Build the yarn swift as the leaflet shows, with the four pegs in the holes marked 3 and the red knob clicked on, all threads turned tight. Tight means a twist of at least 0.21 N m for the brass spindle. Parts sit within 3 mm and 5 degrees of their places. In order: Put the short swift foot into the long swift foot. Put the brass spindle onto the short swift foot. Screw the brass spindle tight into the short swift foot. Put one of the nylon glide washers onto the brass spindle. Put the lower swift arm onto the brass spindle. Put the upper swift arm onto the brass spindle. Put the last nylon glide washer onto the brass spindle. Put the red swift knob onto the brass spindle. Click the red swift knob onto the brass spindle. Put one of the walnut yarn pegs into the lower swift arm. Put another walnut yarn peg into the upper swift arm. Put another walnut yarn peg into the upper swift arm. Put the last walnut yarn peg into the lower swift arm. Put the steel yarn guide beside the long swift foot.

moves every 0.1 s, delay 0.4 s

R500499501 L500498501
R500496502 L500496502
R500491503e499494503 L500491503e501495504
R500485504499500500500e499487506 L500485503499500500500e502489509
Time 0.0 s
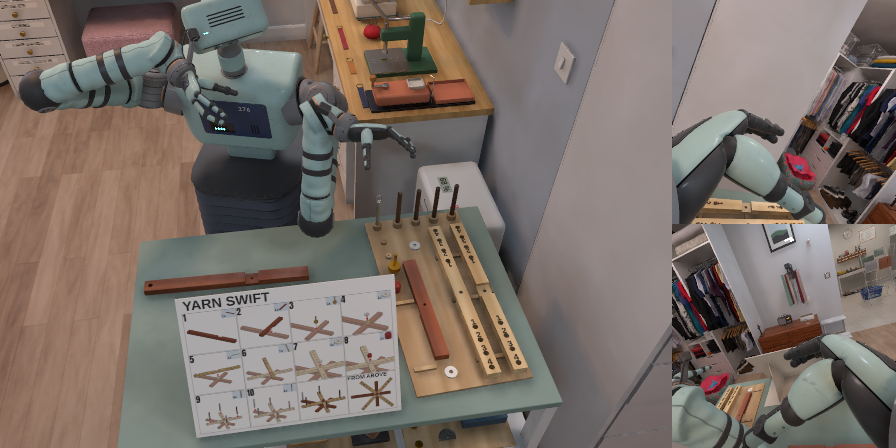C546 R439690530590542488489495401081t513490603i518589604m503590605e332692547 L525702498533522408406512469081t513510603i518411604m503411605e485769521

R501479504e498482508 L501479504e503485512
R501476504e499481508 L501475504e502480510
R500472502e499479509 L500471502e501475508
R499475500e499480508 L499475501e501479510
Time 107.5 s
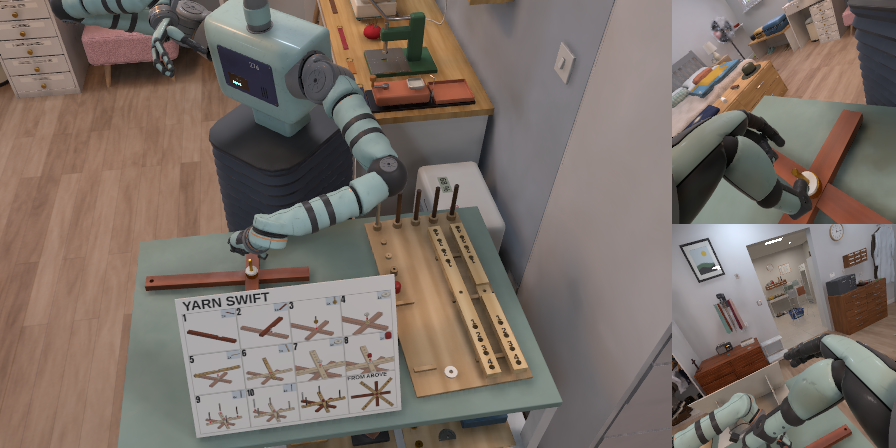C546 R418671543575542448444496417081t513490603i518589604m503590605e334674615 L445773496509597522593500463037t514492600i514425603m504460581e525723509

hold
L502489501499499500500t500493501i500502501m500502500
L507480500497498500500t500487502i500508501m500508500
L517479498496497501500t500484501i500512501m500511500
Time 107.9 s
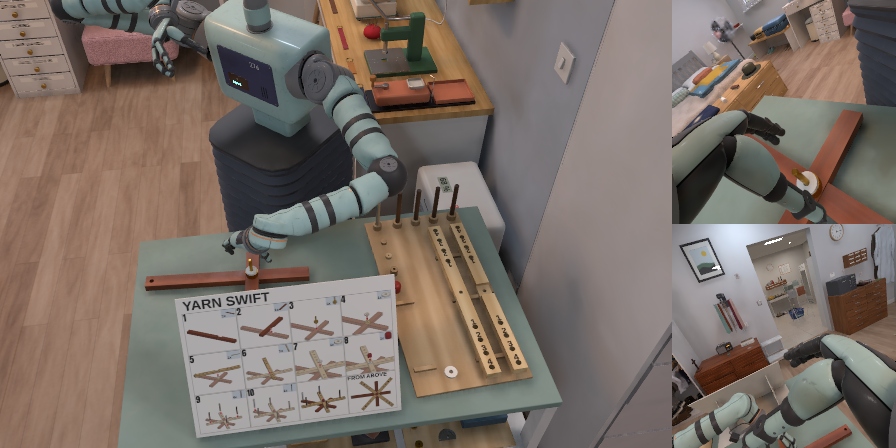C546 R418671543575542448444496417081t513490603i518589604m503590605e334674615 L445773496509597522593500463081t514510604i519412605m505413606e525723509

L528485495496496501500t500487500i500511500m500511500
L539496493495496500500t500490500i500509500m500511500e528479515
L546505491494496500500t500495500i500510500m500512500e530477519
L549511490494495501500t500494500i501500500m500501500
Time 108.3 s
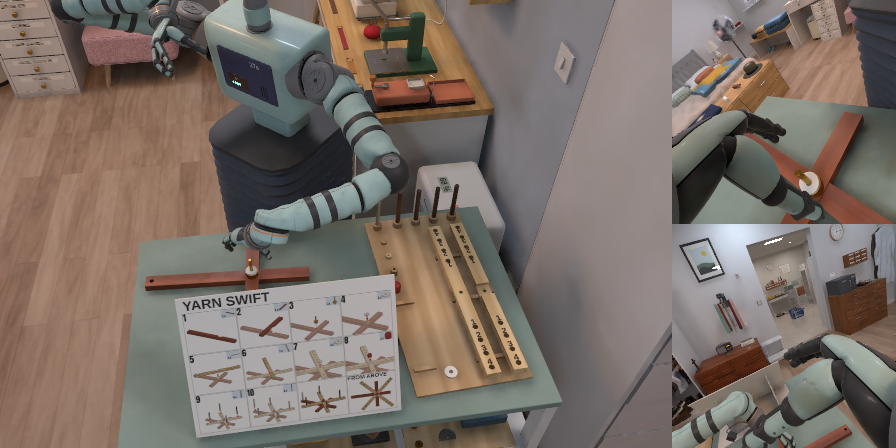C546 R418671543575542448444496417081t513490603i518589604m503590605e334674615 L446769496509598520593499464078t513505604i520414605m505413606e528720510

L549515490494495501500t500491499i500500499m500500499
L548517490493495500500t500499500i500502500m500503500
L547518490493495500500t499500500i500501500m500503500
L547517489493495500500t500496500i500504500m500506500
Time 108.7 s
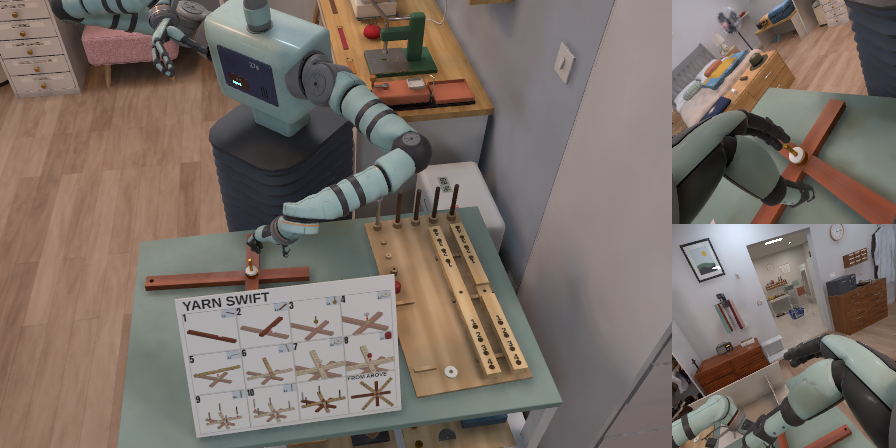C546 R418671543575542448445496417081t513490603i518589604m503590605e334674615 L462767492506599513595498470051t513491605i520428606m505428606e540710517

L548516486493495500500t500501500i500499500m500501500
L547514484493495500500t500497500i500502500m500502500
L546512482493495500500t500504500i500502500
L545508478493495500500e508511507
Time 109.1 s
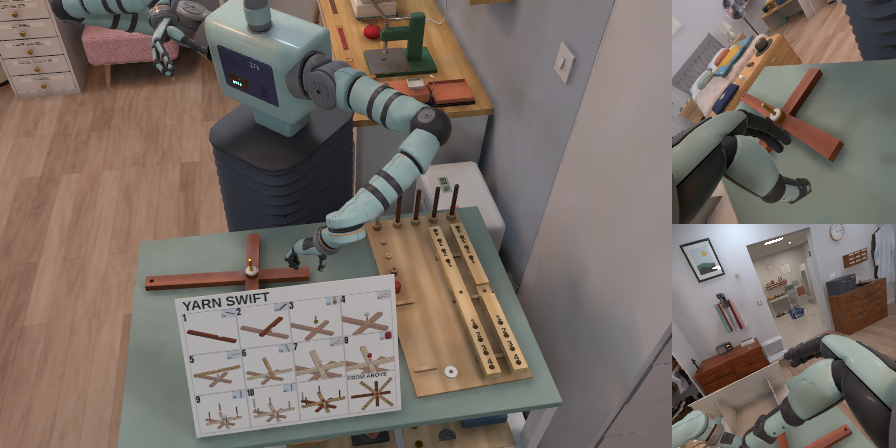C546 R418671543575542448445496417081t513490603i518589604m503590605e334674615 L483775487504600504598497478044t513487604i520430606m505431605e549701526

L544504476493495500500e512523510
L545500478493495500500e513525513
L547497481493495500500e513527516
L549495488493494500500e514525518
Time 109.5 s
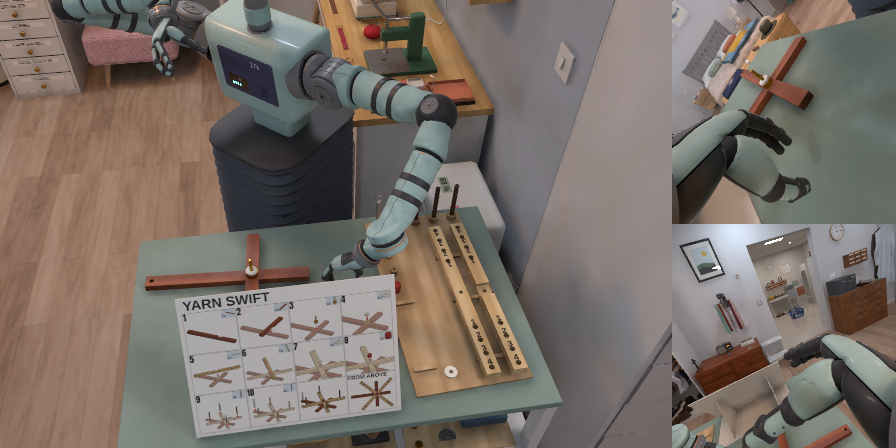C546 R418671543575542448445496417081t513490603i518589604m503590605e334674615 L504782479503600494599496487041t513485605i520431606m505433605e552697530

L551493496493494500500e514523521
L552492502493495500500e513524523
L552492505493494500500e511528524
L551492508493494500500e509527524
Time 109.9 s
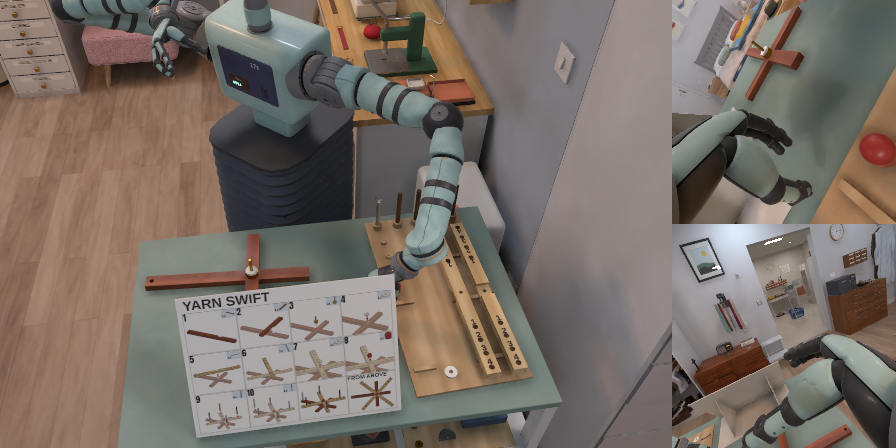C546 R418671543575542448445496417081t513490603i518589604m503590605e334674615 L524783468503599484600497494043t513488604i520433605m505433605e558707535

L551492510493494500500e506525521
L551492512494494500500e504517515
L550493512494495500500e501512509
L547494512494495500500e499511504
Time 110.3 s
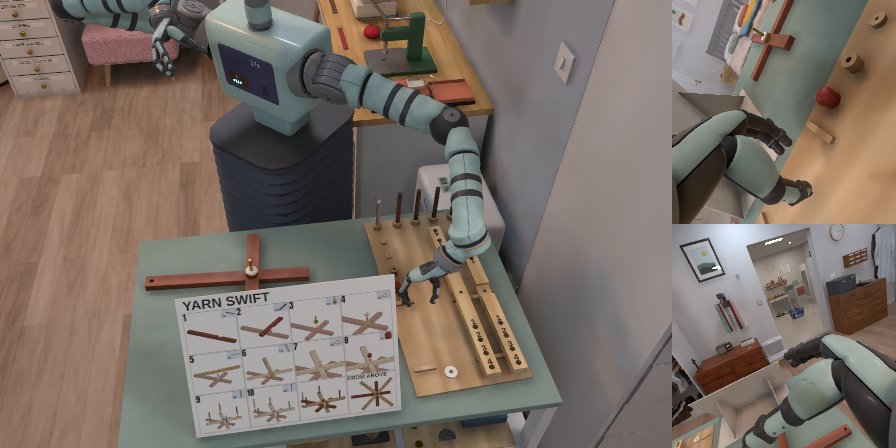C546 R418671544575542448445496417081t513490603i518589604m503590605e333673615 L547780467503597474600497503043t513488604i520433605m505433605e563717546

L542496511494495500500e497512500
L532499508496496500500e495509495
L521503506498498500500
L510502503499499499500
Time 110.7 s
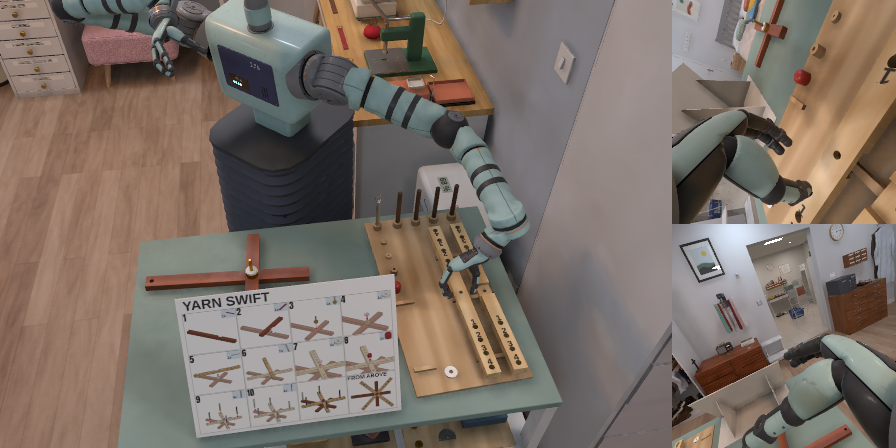C546 R418671543575542448444496417081t513490603i518589604m503590605e334674615 L570777471505593465599499512043t513488604i520433605m505433605e565725553

hold
hold
hold
L500503502
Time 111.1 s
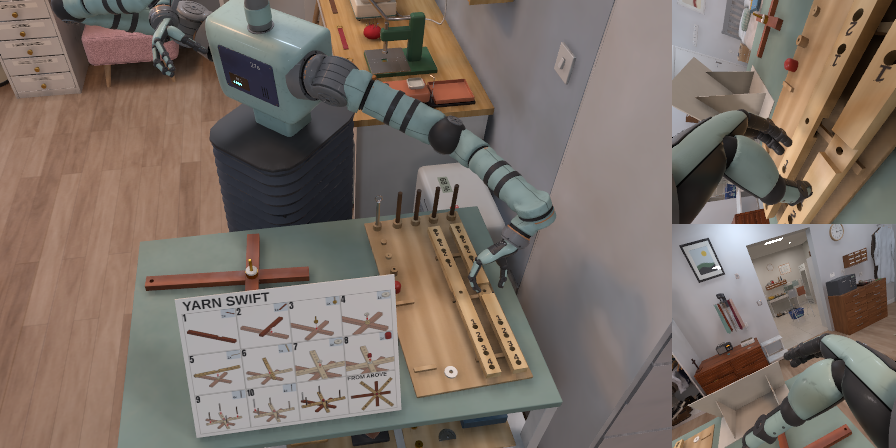C546 R418671543575542448444496417081t513490603i518589604m503590605e334674615 L585777474506591459599501517043t513488604i520433605m505433605e564728552

L500509501500499500500
L500513501
L500515501
L500514501
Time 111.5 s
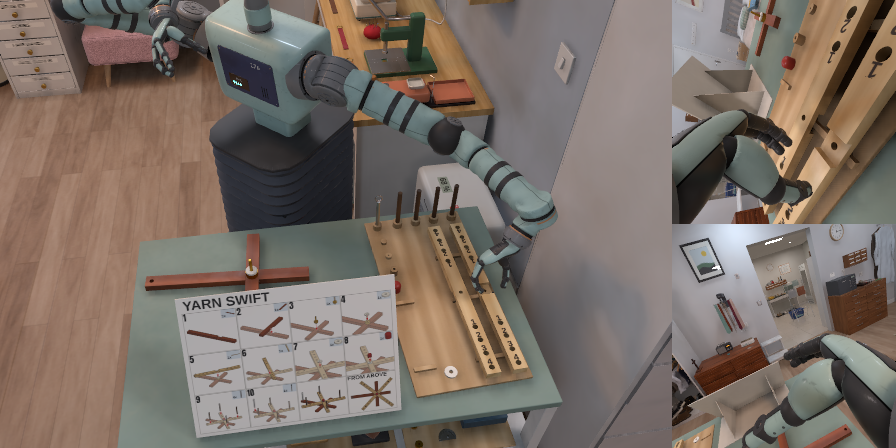C546 R418671543575542448444496417081t513490603i518589604m503590605e334674615 L586777474507591459598500517043t513488604i520433605m505433605e564728552

L499511502t500497500i500503500m500503500
L499507502t500495500i500505500m500505500
L500504502i500505500m500505500
L500501501t500495500i500505500m500505500
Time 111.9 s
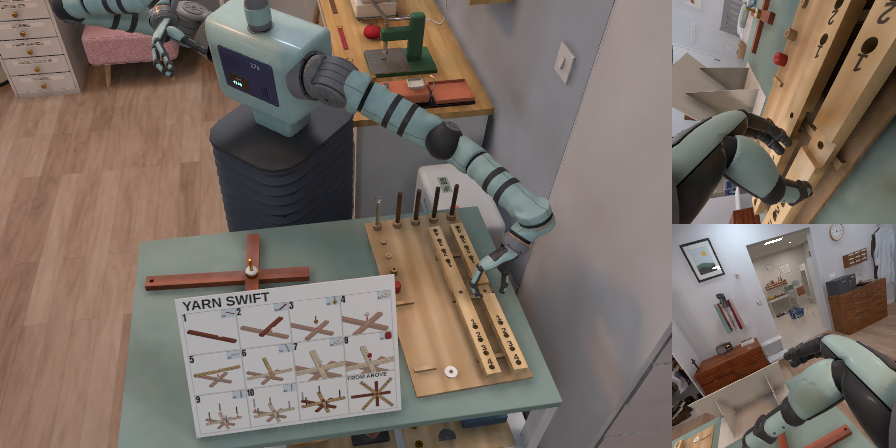C546 R418671543574542448444496417081t513490603i518589604m503590605e334674615 L586783474507591459598500518043t513488604i520433605m505433605e562731550

Lt500496500i500506500m500505500
Lt500496500i500506500m500503500
Lt500499500i500503500m500499500
Lt501489498i499505499m500505498
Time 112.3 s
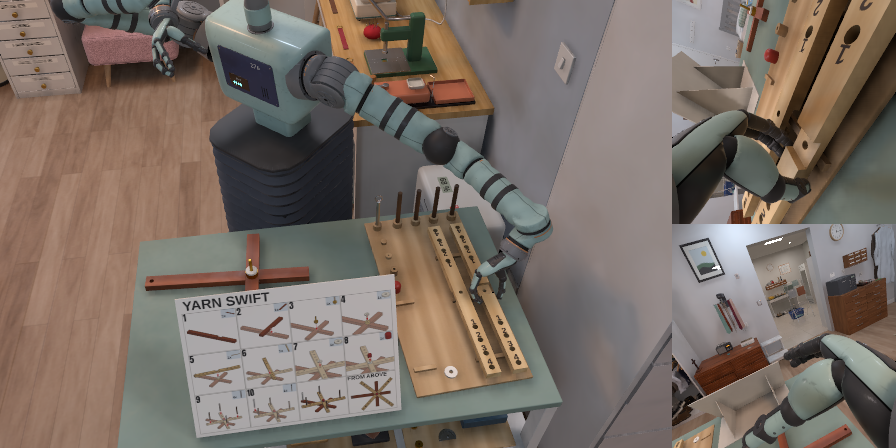C546 R418671543575542448444496417081t513490603i518589604m503590605e334674615 L586788474507591459598500518035t513485604i520437606m505437605e561733548

Lt502478494i499510497m500511496
Lt503469489i498515495m499515494
hold
Lt503470488i498516495m499515494
Lm500515495
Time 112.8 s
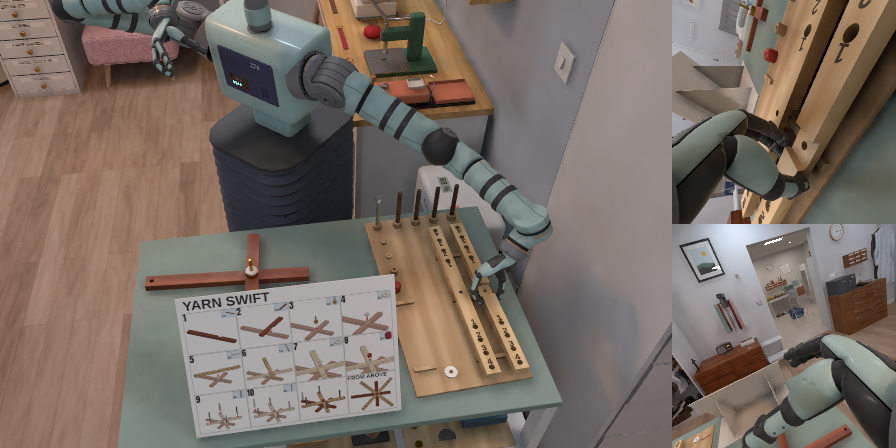C546 R418671543575542448444496417081t513490603i518589604m503590605e334674615 L586788474508591459598500518029t513482605i520441606m505440605e560733547

hold
L499497502
L499495502
L499492502
L499488501
L500484501
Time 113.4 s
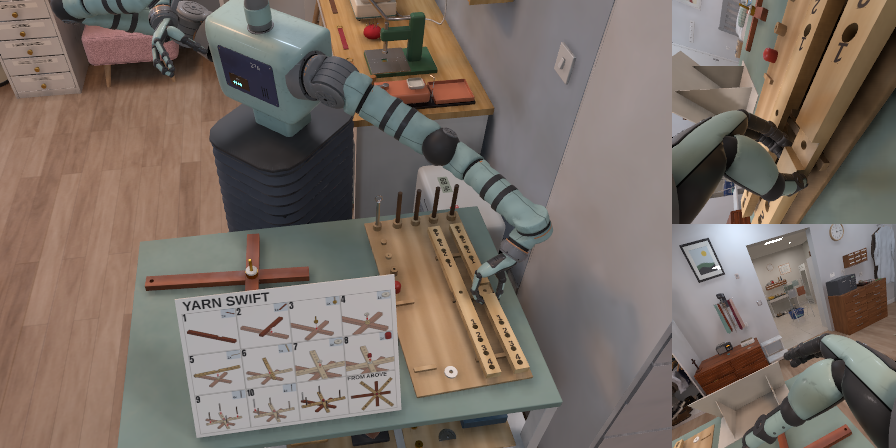C546 R418671543575542448444496417081t513490603i518589604m503590605e334674615 L586788474508591459598500518026t513480604i520442605m506442605e560733547

L500480502
L499478502
L499479502
L499482502
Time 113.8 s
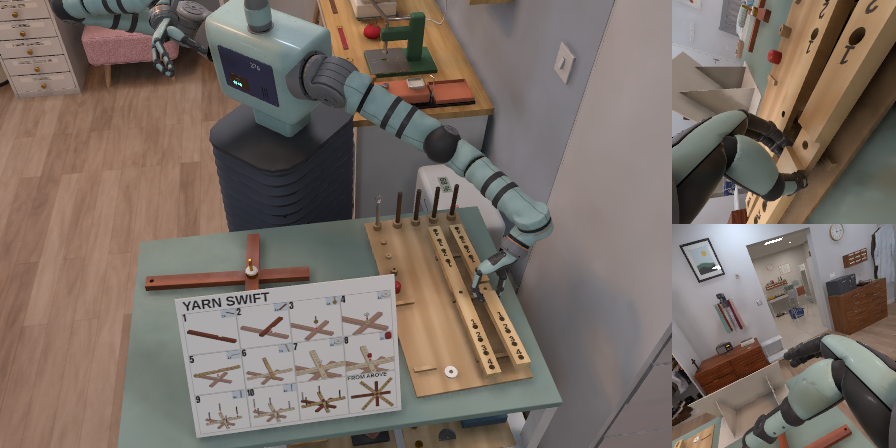C546 R418671543575542448444496417081t513490603i518589604m503590605e334674615 L586785474508591459598500518026t513480604i520442605m506442605e562732549

L499489501
hold
hold
hold
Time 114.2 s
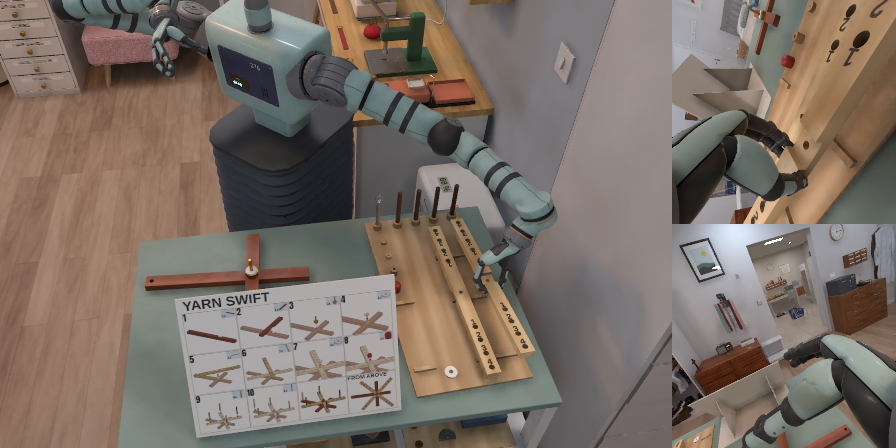C546 R418671543575542448444496417081t513490603i518589604m503590605e333674615 L586777474508591459598500518026t513480604i520442605m506442605e564729552

L499486502500501500500
L499473503500503500500
L498461505501506500500e502484498
L496453507501509500500e501484495
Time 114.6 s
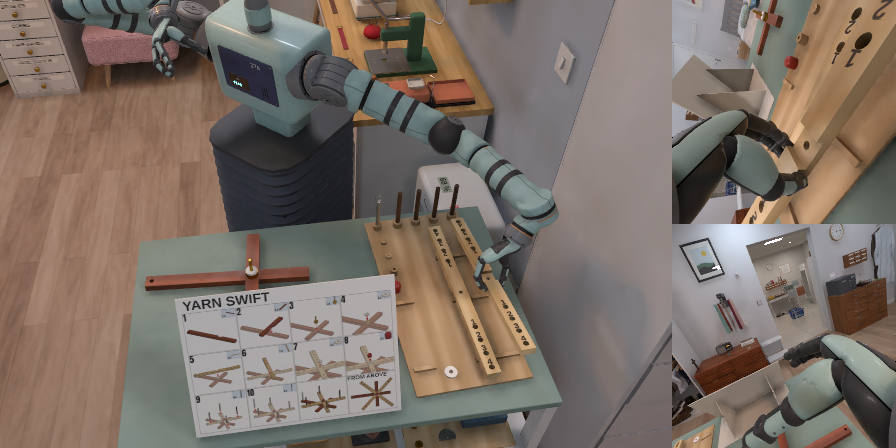C546 R418671543575542448444496417081t513490603i518589604m503590605e334674615 L586775474508591459598500518026t513480604i520442605m506442605e564728552

L492450512501511500500e503483501
L487451517501511500500e506486507
L482459525502511500500e508491517
L477470531502511500500e510494526
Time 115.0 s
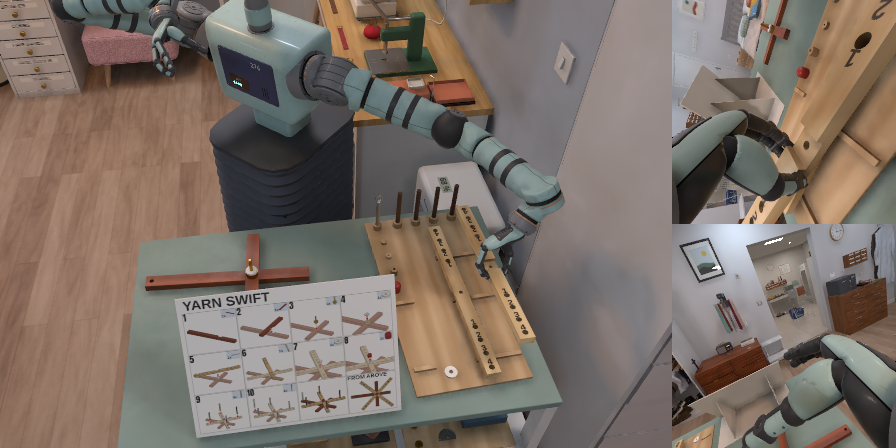C546 R418671543575542448444496417081t513490603i518589604m503590605e333674615 L586763475505591459599500512026t513480604i520442605m506442605e566723552

L470483535502511500500e509501534
L463492537502512501500e507505537
L459498536502512501500
L457502534502512501500
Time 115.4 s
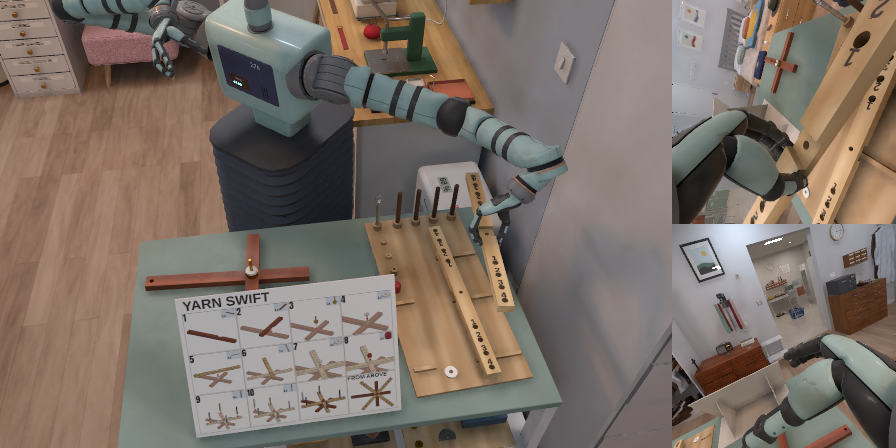C546 R418671543575542448445496417081t513490603i518589604m503590605e333674615 L579744483499592460600499496026t513480604i520442605m506442605e568718557

L455504532502512501500
L454505530502512502500
L453506529502512502500
L453507528503512501500
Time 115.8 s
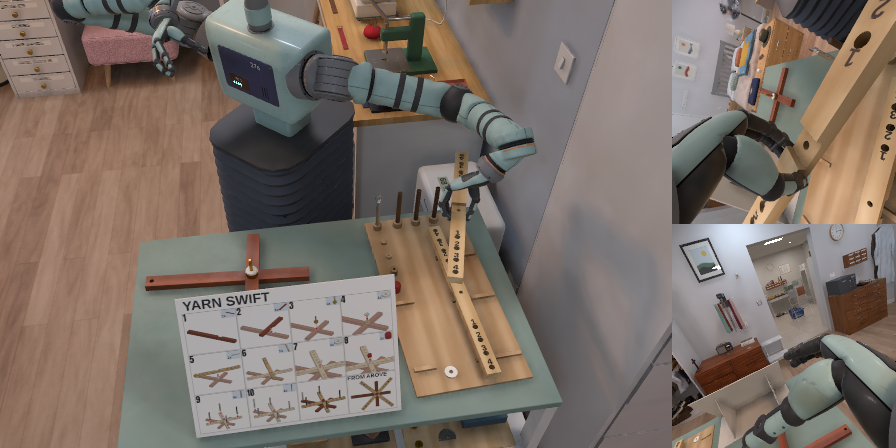C546 R418671543575542448444496417081t513490603i518589604m503590605e333674615 L563742498494592462598498479026t513480604i520442605m506442605e572719573

L453507527502512501500
L453508526502512501500
L452508525502512501500e496514498
L451508524502512501500e496515494
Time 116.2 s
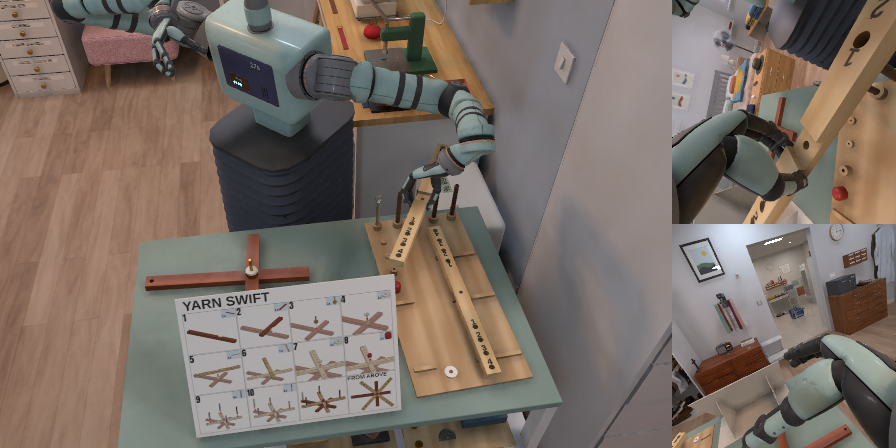C546 R418671543575542448444496417081t513490603i518589604m503590605e334674615 L543745511488593466593498463026t513480604i520442605m506442605e571723582

L451508522502511501500e498505489
L450509520502511501500
L448508517501509501500
L447508513501505501500
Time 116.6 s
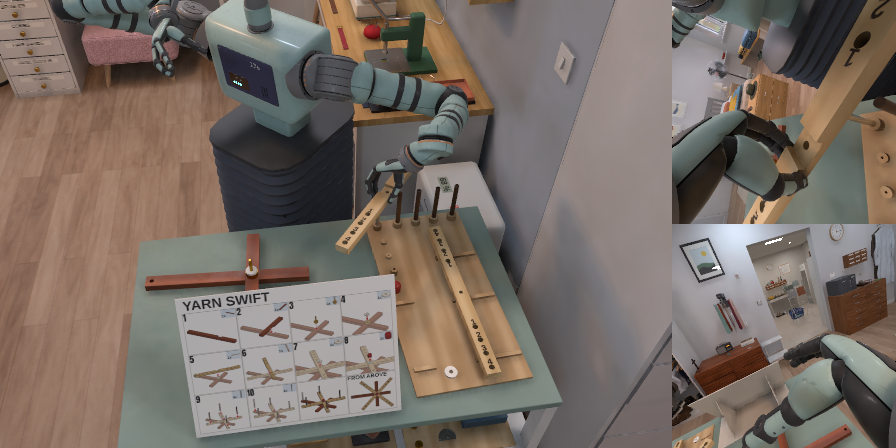C546 R418671543574542448444496417081t513490603i518589604m503590605e334674615 L522749521482594471585499447026t513480604i520442605m506442605e570728584

L447508507
L447507501500501501500
L447505493e481509446
L448504485e477507443
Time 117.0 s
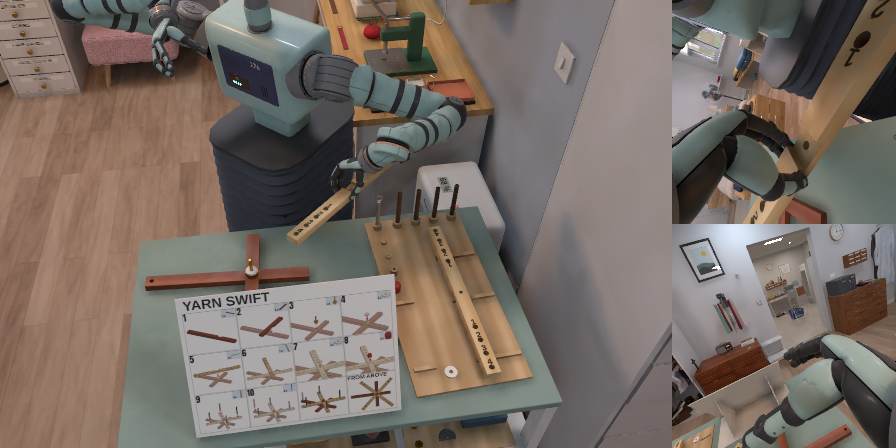C546 R418671543574542448444496417081t513490603i518589604m503590605e334674615 L499754529479595475576500435026t513480604i520442605m506442605e569731577

L452504477e472503444
L456503470e469502448
L461501464e466503455
L464501461e464505461
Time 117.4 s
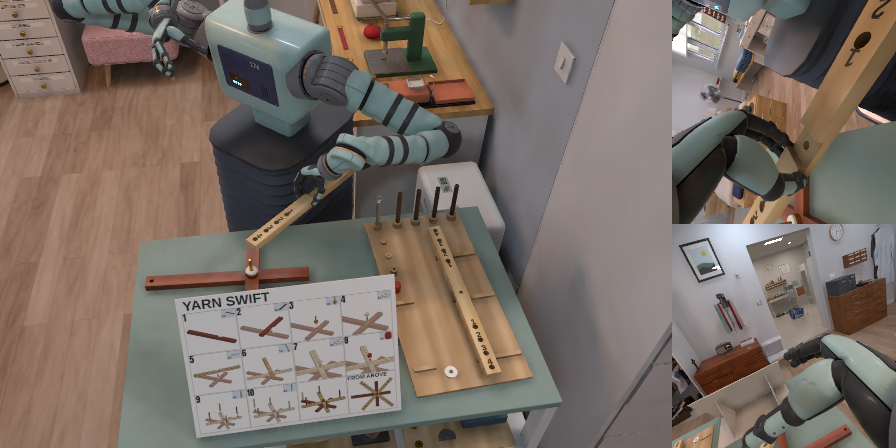C546 R418671543574542448444496417081t513490603i518589604m503590605e334674615 L477758527479595477575501434026t513480604i520442605m506442605e564735557

L465503460e463508466
L466506460e461511471
L469510463e462513477
L473514468e465514484
